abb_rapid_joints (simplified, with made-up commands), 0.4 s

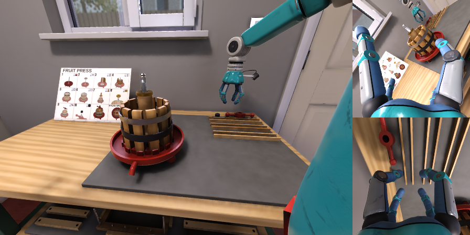R joints 73 97 -102 76 114 -62 -94, 376 -658 125, 1 1 -100, 16 99 1, 49, tips 0 -31 123, 31 0 123, 0 31 123, -31 0 123. L joints 39 38 -42 103 -68 35 -152, 457 12 216, 13 -98 -13, -99 -12 -8, 120, tips 0 67 123, 93 0 112, 0 -66 123, -93 0 112. Torso joints 432. Base. Head -46 24. Camera 141 -66 299, 63 -66 -41, -72 -70 0
T_ROB_R: MoveAbsJ [72.9,96.9,-101.6,76.3,114.4,-62.4,-94.4], v10, fine, tool0;
T_ROB_R: g_MoveTo 48.9;
T_ROB_R: Set_thumb [0.0,-31.4,123.2];
T_ROB_R: Set_index [31.1,0.0,123.4];
T_ROB_R: Set_middle [0.0,30.9,122.9];
T_ROB_R: Set_ring [-31.2,0.0,123.1];
T_ROB_L: MoveAbsJ [38.5,38.0,-41.5,102.6,-67.6,35.0,-152.5], v10, fine, tool0;
T_ROB_L: g_MoveTo 120.2;
T_ROB_L: Set_thumb [0.0,67.2,122.8];
T_ROB_L: Set_index [92.7,0.0,111.6];
T_ROB_L: Set_middle [0.0,-66.5,122.9];
T_ROB_L: Set_ring [-92.7,0.0,111.6];
Set_torso [431.9];
Set_base [0.0,0.0,0.0];
Set_head [-46.0,24.0];

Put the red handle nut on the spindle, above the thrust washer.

T_ROB_R: MoveAbsJ [57.9,88.3,-98.7,49.9,128.7,-61.2,-122.5], v300, fine, tool0;
T_ROB_R: g_MoveTo 49.1;
T_ROB_R: Set_thumb [0.0,-31.0,123.7];
T_ROB_R: Set_index [31.4,0.0,123.5];
T_ROB_R: Set_middle [0.0,31.5,123.6];
T_ROB_R: Set_ring [-30.9,0.0,123.5];
T_ROB_L: MoveAbsJ [38.5,38.0,-41.5,102.6,-67.5,35.0,-152.5], v10, fine, tool0;
T_ROB_L: g_MoveTo 119.8;
T_ROB_L: Set_thumb [0.0,66.4,123.0];
T_ROB_L: Set_index [95.5,0.0,109.0];
T_ROB_L: Set_middle [0.0,-66.2,122.7];
T_ROB_L: Set_ring [-95.5,0.0,109.0];
Set_base [0.1,0.0,0.0];
